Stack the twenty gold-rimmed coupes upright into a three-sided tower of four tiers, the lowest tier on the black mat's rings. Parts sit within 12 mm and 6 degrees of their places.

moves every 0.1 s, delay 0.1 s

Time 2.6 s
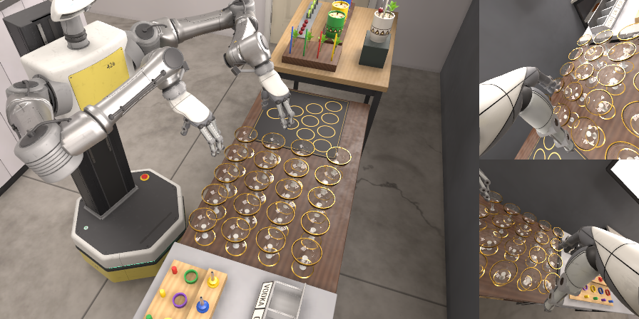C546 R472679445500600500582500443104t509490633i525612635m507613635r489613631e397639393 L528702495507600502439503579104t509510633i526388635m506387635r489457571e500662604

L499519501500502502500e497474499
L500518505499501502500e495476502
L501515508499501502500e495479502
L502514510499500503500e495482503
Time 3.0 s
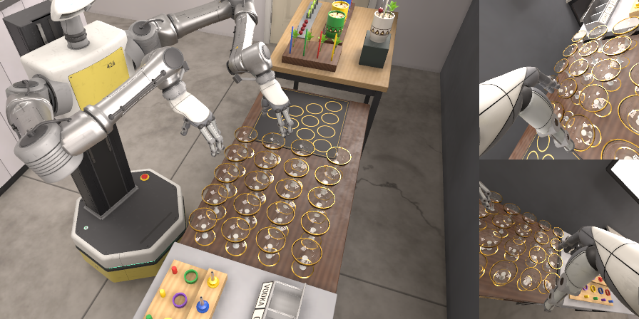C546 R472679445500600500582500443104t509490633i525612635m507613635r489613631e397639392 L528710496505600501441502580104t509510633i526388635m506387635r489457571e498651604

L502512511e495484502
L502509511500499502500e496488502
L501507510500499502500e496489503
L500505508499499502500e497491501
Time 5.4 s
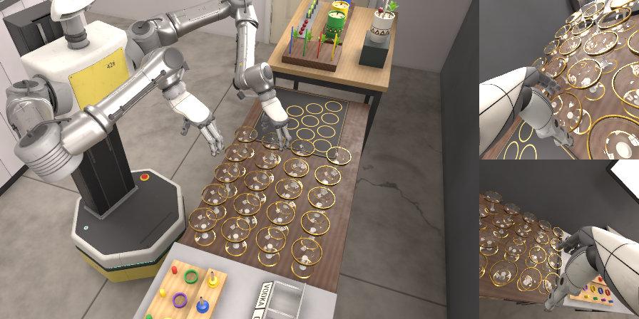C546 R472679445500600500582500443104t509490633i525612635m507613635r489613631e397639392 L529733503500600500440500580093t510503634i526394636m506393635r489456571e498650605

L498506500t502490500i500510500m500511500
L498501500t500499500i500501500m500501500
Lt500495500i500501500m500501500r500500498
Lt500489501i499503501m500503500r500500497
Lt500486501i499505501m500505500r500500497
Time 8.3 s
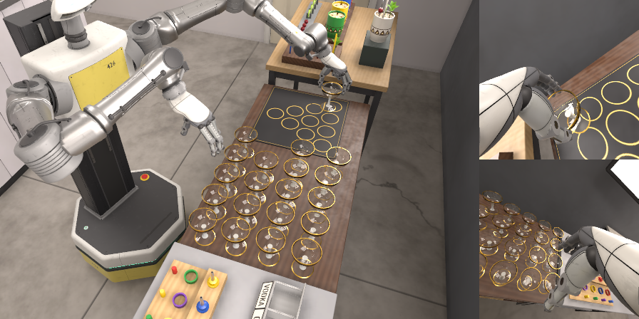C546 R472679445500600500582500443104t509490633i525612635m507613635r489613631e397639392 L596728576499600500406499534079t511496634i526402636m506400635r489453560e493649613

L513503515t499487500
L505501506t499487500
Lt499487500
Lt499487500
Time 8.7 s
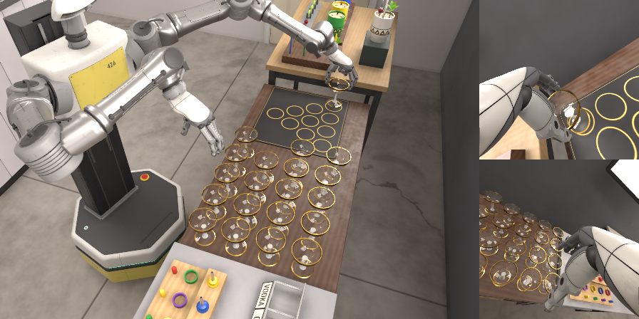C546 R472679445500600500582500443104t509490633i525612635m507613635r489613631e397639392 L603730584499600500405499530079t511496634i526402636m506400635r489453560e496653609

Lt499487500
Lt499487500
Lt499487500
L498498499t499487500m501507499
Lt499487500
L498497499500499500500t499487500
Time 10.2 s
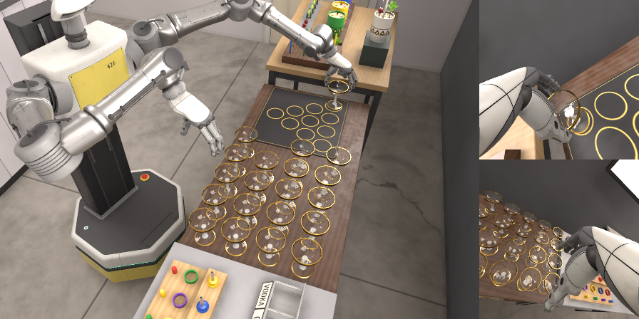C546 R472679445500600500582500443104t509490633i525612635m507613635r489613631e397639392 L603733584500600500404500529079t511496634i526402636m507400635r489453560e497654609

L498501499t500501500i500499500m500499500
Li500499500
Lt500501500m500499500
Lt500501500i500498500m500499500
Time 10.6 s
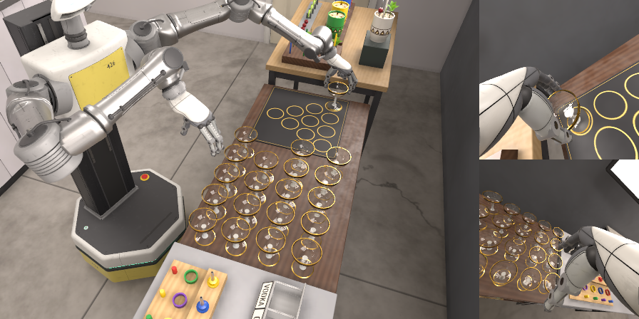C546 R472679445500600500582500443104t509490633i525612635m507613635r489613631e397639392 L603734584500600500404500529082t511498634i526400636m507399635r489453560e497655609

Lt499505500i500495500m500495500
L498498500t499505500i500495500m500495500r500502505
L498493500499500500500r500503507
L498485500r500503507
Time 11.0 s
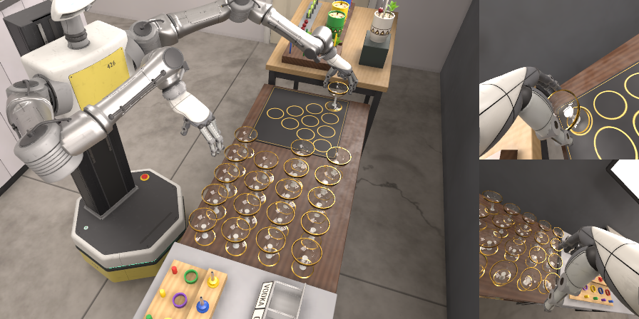C546 R472679445500600500582500443104t509490633i525612635m507613635r489613631e397639392 L603734584500600500404500529092t510503634i526395636m507395635r489455563e497655608

L496475497t499504500i499496500m500497500r500501506
L494468491500501500500i499495500m500496500
L487470479500504500500r500500503e496484502
L480478466500507500500t500501500e495484502
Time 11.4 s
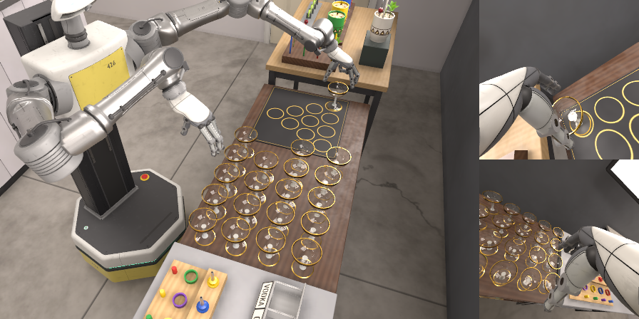C546 R472679445500600500582500443104t509490633i525612635m507613635r489613631e397639392 L602724581500600499405500530101t509507634i525390636m507391635r489456570e495651611

L475487458500508500500e496488502
L473495454500510500500e498493500
L473500453500511500500
L473501453500512500500
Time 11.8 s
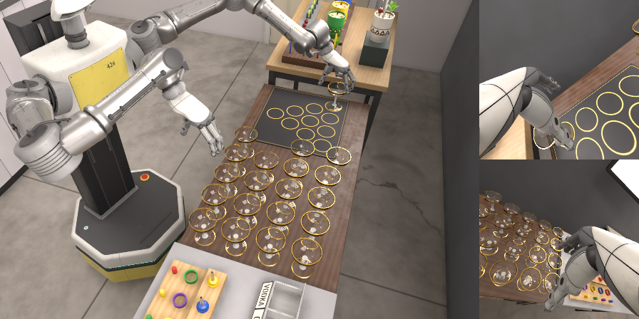C546 R472679445500600500582500443104t509490633i525612635m507613635r489613631e397639392 L592720563501600500410500543101t509508634i525391636m507390635r489457571e493645612

L472502453499512501500
L472501454499512501500
L473501454499512500500e506498488
L473501453500513500500e507498485
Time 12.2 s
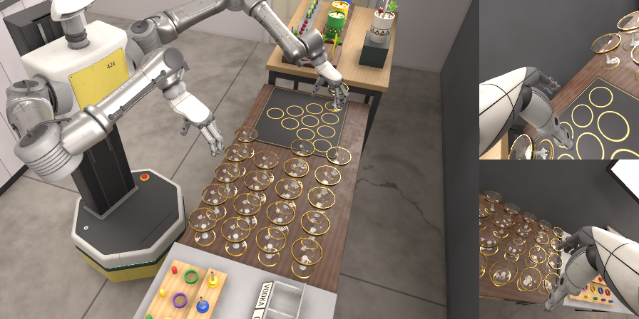C546 R472679445500600500582500443104t509490633i525612635m507613635r489613631e397639392 L582721544500600500418500558101t509508634i525391636m507390635r489457571e493645611

L473501453500513500500e509501483
L473502454500512500500e509501482
R499499500 L473501454499512501500
L473501453499512501500
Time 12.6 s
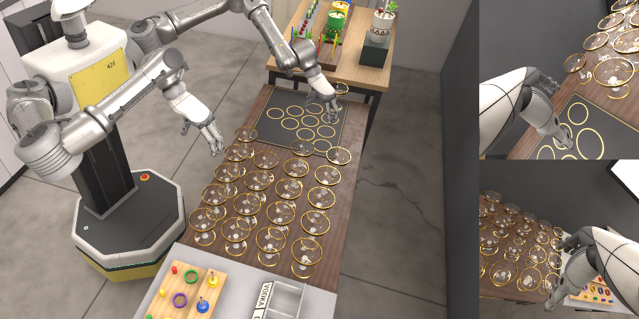C546 R472679445500600500582500443104t509490633i525612635m507613635r489613631e397639392 L571723524500600500430500571101t509508634i525391636m507390635r489457571e496644606

L472501453500511500500
L473502454500510500500
L474503456499509500500e510502473
L477505460499508500500
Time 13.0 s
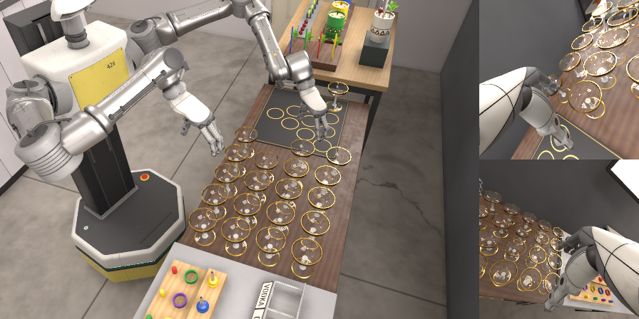C546 R472679445500600500582500443104t509490633i525612635m507613635r489613631e397639393 L561724504500600500442500582101t509508634i525391636m507390635r489457571e500645597

L483507472500506500500
L490510485500503500500
L495507495
L497502499
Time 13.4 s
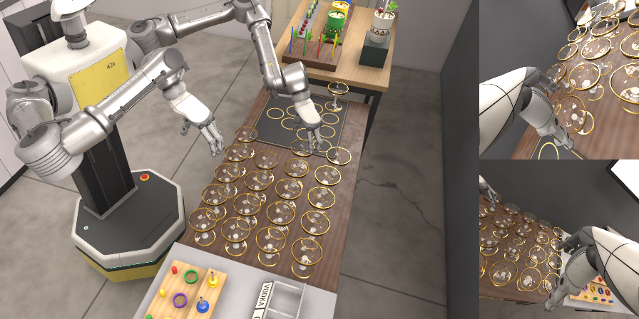C546 R472679445500600500582500443104t509490633i525612635m507613635r489613631e397639393 L555728494500600500448500586101t509508634i525391636m507390635r489457571e503646590

hold
hold
L500505500
L500512500t500499500i500499499m500502500
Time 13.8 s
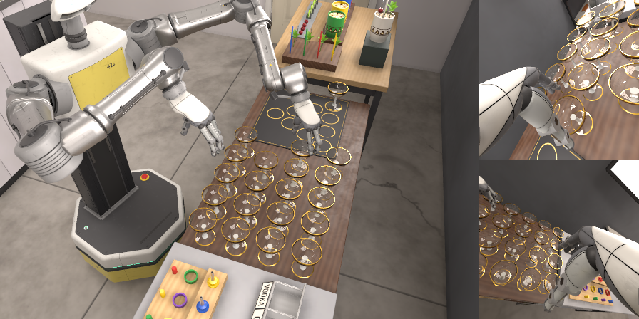C546 R472679445500600500582500443104t509490633i525612635m507613635r489613631e397639393 L555728494500600500448500586101t509508634i525391636m507390635r489457571e503647590

L499515500t501495500i500502499m500506500
L499514500t501492500i500505499m500509500
L499510499t502490500i501506499m500511500
L498506500t502490500m500511500
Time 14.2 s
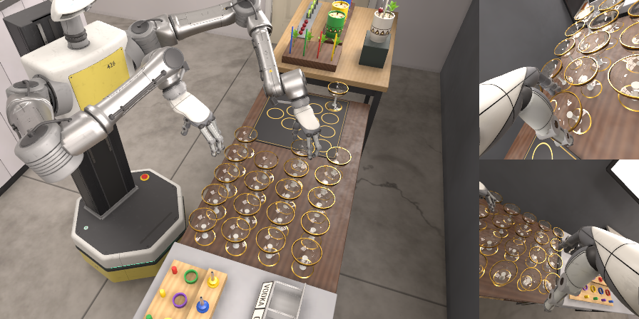C546 R472679445500600500582500443104t509490633i525612635m507613635r489613631e397639393 L555734494500600500448500586088t510501634i525396637m507397635r489457571e504650589

L498502500t500498500i500505499m500505500
Lt500502500m499500500
Li500504500
Lt500496500i500500501m500501500
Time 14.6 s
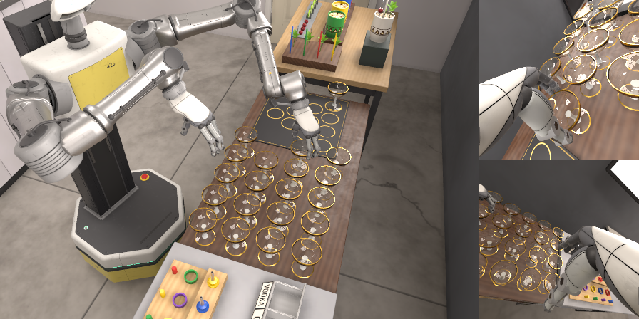C546 R472679445500600500582500443104t509490633i525612635m507613635r489613631e397639393 L555736494500600500448500586082t510500634i525402635m507401635r489457571e504651589

L499499500t501490500i500503500m500504500r500500499
Lt501485501i500505500m500507500r500500497
Lt500486501i499507500m500508500
L499499500t500486500i499508500m500509499r500500497
Lt500486500r500500497
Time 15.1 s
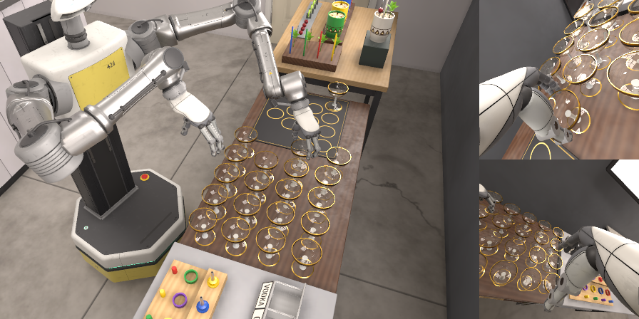C546 R472679445500600500582500443104t509490633i525612635m507613635r489613631e397639393 L555736494500600500448500585079t511497634i526402635m507402635r489457569e504651589

Lt500486500r500500497
Lt500485500m500508500r500500497
Lt500485500m500507500r500499497
L498495501t500485500r500499497
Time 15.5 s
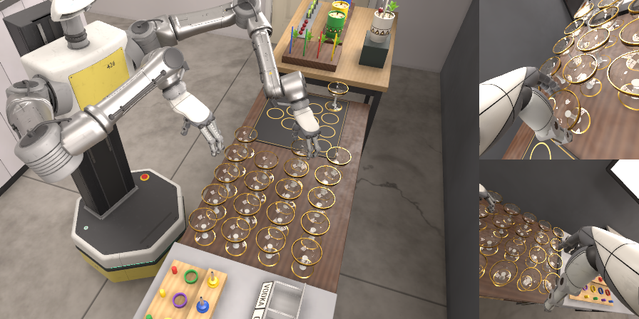C546 R472679445500600500582500443104t509490633i525612635m507613635r489613631e397639393 L555736494500600500448500586079t511498634i526403635m507402635r489457565e504651589

L499489503501501499500t500485501r500499497
L501482512t500485501
L505478525t500485501r500499498e493485514
R498499500 L510479538t500485500e491487521
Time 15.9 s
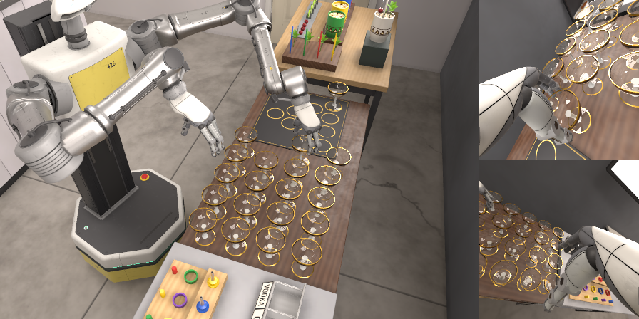C546 R472679445500600500582500443104t509490633i525612635m507613635r489613631e397639393 L556731498501600501449500586079t511498634i526403635m507402635r489455561e503649591

L513483545t500485500r500498499e490491524
L514489550t500485500e489495526
L514493551t500486500e489498525
L514495551t500486500e490500522
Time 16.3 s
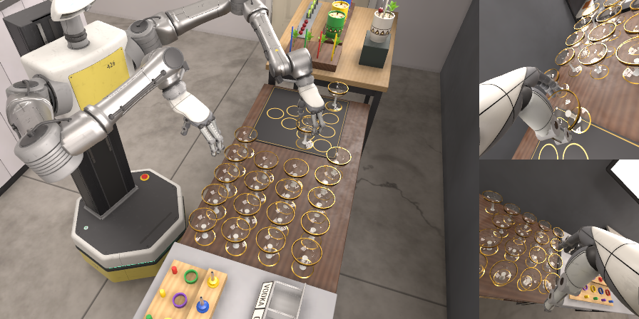C546 R472679445500600500582500443104t509490633i525612635m507613635r489613631e397639393 L562726517501600500449500586079t511498634i526403635m507402635r489453560e498644602

L515497551t500486500
L514498551t500485500
L515499551t499485500
L515499551t499485500
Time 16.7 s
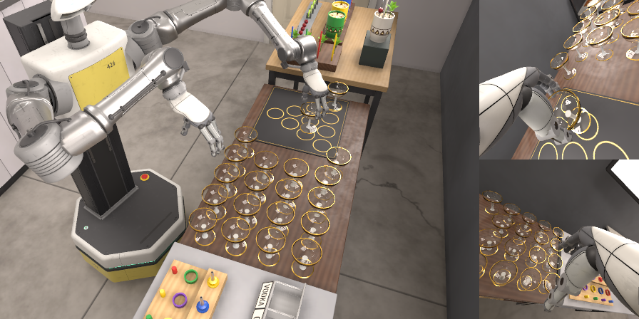C546 R472679445500600500582500443104t509490633i525612635m507613635r489613631e397639392 L568725539501600500449500586079t511498634i526403635m507402635r489453560e493645613

L514500551t499486500
L514500550t499486500
L514501551t499485500e498505505
L514502549t499485500e500506502
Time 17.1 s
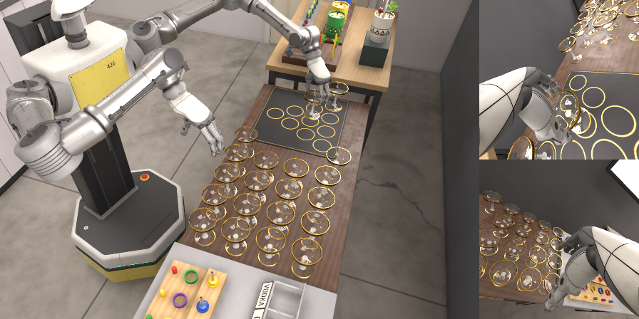C546 R472679445500600500582500443104t509490633i525612635m507613635r489613631e397639392 L575726560501600500449500586079t511498634i526403635m507402635r489453560e489647619

L513504546t499485500e504509499
L510505537t499485500
L506505524t499485500
L502504513t499485500
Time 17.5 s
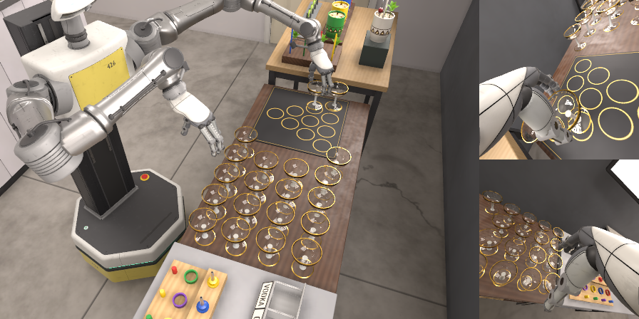C546 R472679445500600500582500443104t509490633i525612635m507613635r489613631e397639392 L580728578500600500449500586079t511498634i526403635m507402635r489453560e488650621

L500501504t499485500
Lt499485500
L499498499t499485500
Lt499485500
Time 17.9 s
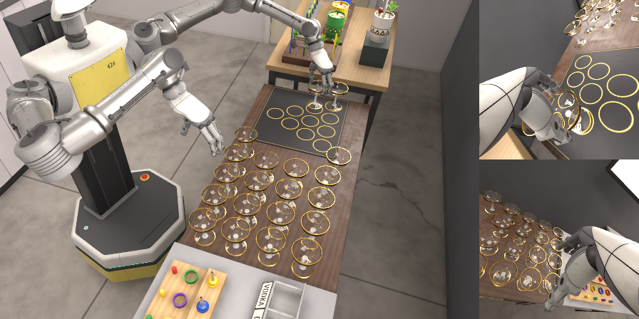C546 R472679445500600500582500443104t509490633i525612635m507613635r489613631e397639392 L581729580500600500449500586079t511498634i526403635m507402635r489453560e489651621

L499501499500499500500t499485500
L500505499t499485500
L500508499t499485500
L500509499t499485500
L499507499500500500500t499493500i500504500m500504500
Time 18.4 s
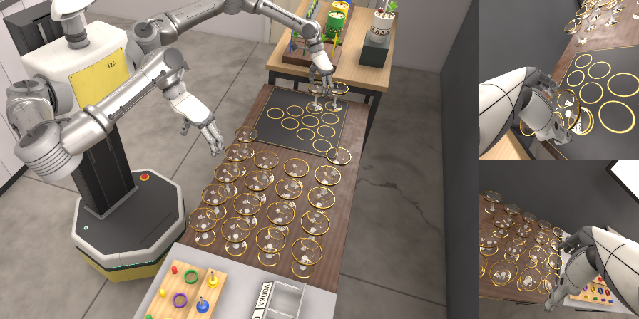C546 R472679445500600500582500443104t509490633i525612635m507613635r489613631e397639392 L581732580500600500448500586079t511498634i526403635m507402635r489453560e490652620

L498504500t500501500i500501500m500501500
L498501500i500499500m500499500
hold
Lt500500501i500498500m500498500
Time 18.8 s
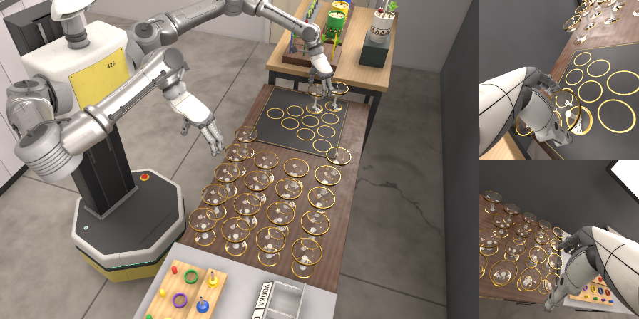C546 R472679445500600500582500443104t509490633i525612635m507613635r489613631e397639392 L581735580500600500448500586081t510500633i526403635m507402635r489453560e490653619

Lt500501500i500498500
Lt499504500i500495500m500495500
Lt499505500i500493500m500493500r500502505
L498491500t499503500
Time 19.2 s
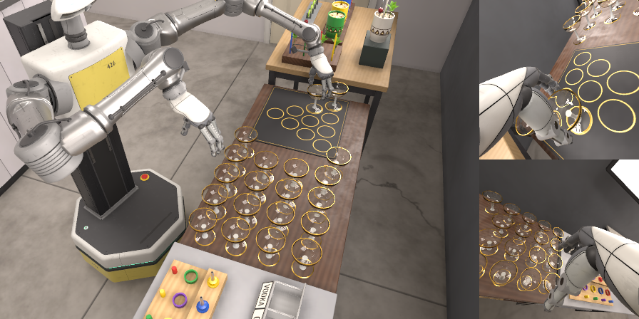C546 R472679445500600500582500443104t509490633i525612635m507613635r489613631e397639392 L581735580500600500448500586085t510501634i526400635m507399635r489453560e490654619

L499482499t500499500i500498500m500499500r500501506
L499469496t500501500i500497500m500497500r500501506
L499461490500499500500t499504500i500496500m500496500r500501505
L499464476500497500500r500501504e501486494
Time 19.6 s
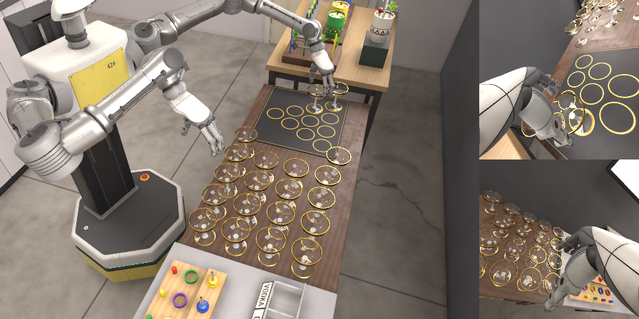C546 R472679445500600500582500443104t509490633i525612635m507613635r489613631e397639392 L582728579500600500448500586093t510504634i526394635m507394635r489455567e489651620

L500474461500495500500e505488488
L500487450500493500500e509493484
L500497445500492500500e512497480
L501503443500491500500e514498475
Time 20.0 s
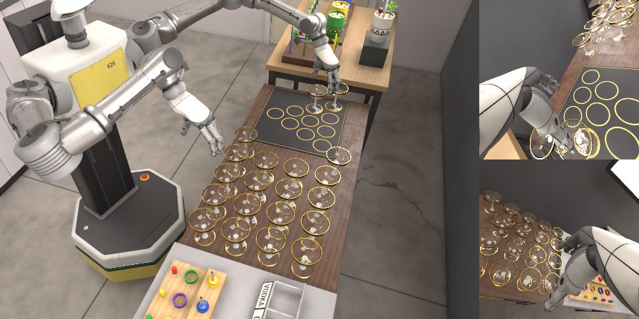C546 R472679445500600500582500443104t509490633i525612635m507613635r489613631e397639392 L582717565500600500442500582102t509508634i526390635m507390635r489456571e490646617

L500505443499491499500e516498472
L500505443499491499500
L500505444500490499500
L500506443500490500500
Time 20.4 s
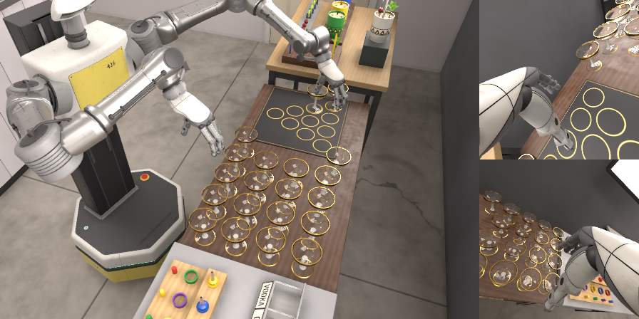C546 R472679445500600500582500443104t509490633i525612635m507613635r489613631e397639392 L583720541500600500432500574102t509508634i526390635m507390635r489456571e496644607

L500506443500490499500
L500506443500490499500e515503455
L500506443500490499500e513504452
L501506444499491499500e512507450
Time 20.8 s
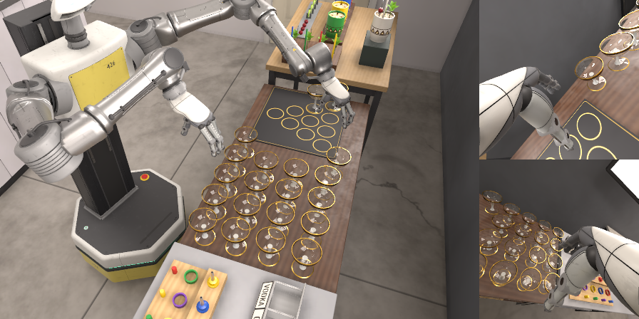C546 R472679445500600500582500443104t509490633i525612635m507613635r489613631e397639392 L584723517499600500422499563102t509508634i526390635m507390635r489456571e502645591

L501506444499491499500
L501506446500492499500
L500507451500493499500
L499507464500495500500
